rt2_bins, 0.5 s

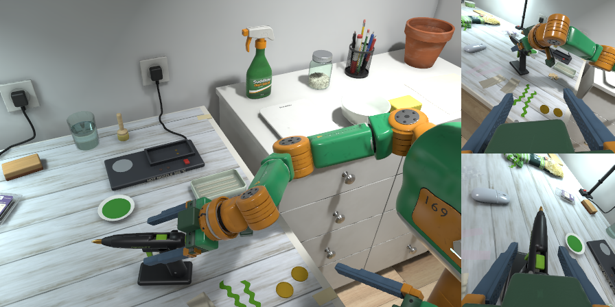R 573 -224 112, 66 -49 -57, -35 -87 35, 64. L 373 27 173, 34 -86 -38, -80 -48 35, 80. Camera 623 260 682, -30 -72 -62, -92 39 0

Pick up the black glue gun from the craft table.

0 131 125 125 128 128 126 178 128 128 128 128 128 128 0
